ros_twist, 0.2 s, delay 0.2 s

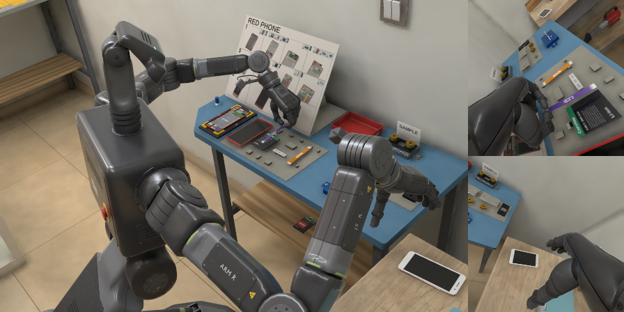R 430 -425 247, 0 0 -100, 100 0 0, 96, tips 15 -12 123, 21 106 124, 4 106 125, -13 107 122, -28 104 102. L 547 213 43, 1 -4 -100, -26 97 -4, 0, tips 18 -35 106, 19 -54 107, 7 -44 66, -10 -41 60, -21 -41 54. Base. Camera -128 -988 993, 30 74 -60, 88 -45 -12

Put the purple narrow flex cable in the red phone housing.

right_twist: {linear: {x: 0.000, y: 0.002, z: 0.000}, angular: {x: 0.00, y: 0.00, z: 0.00}}
right_gripper: {position: 0.096}
right_thumb: {thumb_x: 0.000, thumb_y: 0.000, thumb_z: 0.000}
right_index: {index_x: 0.000, index_y: 0.000, index_z: 0.000}
right_middle: {middle_x: 0.000, middle_y: 0.000, middle_z: 0.000}
right_ring: {ring_x: 0.000, ring_y: 0.000, ring_z: 0.000}
right_little: {little_x: 0.000, little_y: 0.000, little_z: 0.000}
left_twist: {linear: {x: -0.073, y: 0.226, z: -0.001}, angular: {x: -0.04, y: -0.04, z: 0.00}}
left_gripper: {position: 0.000}
left_thumb: {thumb_x: 0.000, thumb_y: 0.000, thumb_z: 0.000}
left_index: {index_x: 0.000, index_y: 0.000, index_z: 0.000}
left_middle: {middle_x: 0.000, middle_y: 0.000, middle_z: 0.000}
left_ring: {ring_x: 0.000, ring_y: 0.000, ring_z: 0.000}
left_little: {little_x: 0.000, little_y: 0.000, little_z: 0.000}
cmd_vel: {linear: {x: 0.000, y: 0.000}, angular: {z: 0.00}}
